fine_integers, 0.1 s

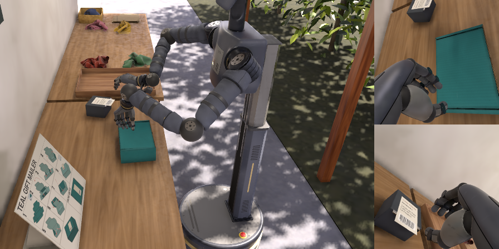R 568 -311 169, 43 -41 -80, 78 -28 56, 30, tips 15 24 124, 21 69 125, 4 69 125, -12 70 121, -27 72 109. L 529 92 182, -16 15 -98, -43 88 20, 24, tips 15 -27 125, 21 -66 126, 4 -66 125, -13 -67 121, -27 -69 109. Base. Camera 563 1480 1062, -18 -83 -53, -98 18 5
56819,-31144,16876,21064,13715,1844,2981,1525,2432,12439,2109,6883,12493,407,6943,12542,-1242,6991,12122,-2736,7189,10909,52894,9171,18161,6923,-29205,-2731,2368,1516,-2723,12455,2063,-6583,12562,420,-6599,12530,-1283,-6724,12125,-2718,-6884,10896,0,0,0

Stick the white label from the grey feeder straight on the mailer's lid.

57113,-32006,16960,20919,13556,1851,3025,1538,2390,12446,2107,6904,12497,408,6956,12588,-1246,7033,12129,-2741,7153,10910,52977,9159,18133,6845,-29199,-2715,2314,1512,-2712,12474,2058,-6572,12560,420,-6605,12527,-1286,-6699,12109,-2797,-6843,10940,-7,0,-2
